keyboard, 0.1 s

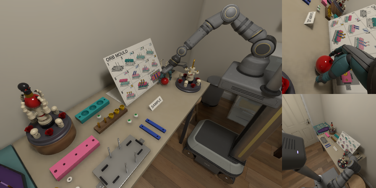R 170 565 835, 0 100 0, -94 0 -34, 50, tips 13 -3 105, 13 82 105, 6 37 62. Base. Camera 1400, 0 64 77, 100 0 0

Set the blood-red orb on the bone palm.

> x3 thumb 0 3 0 index 0 -2 0
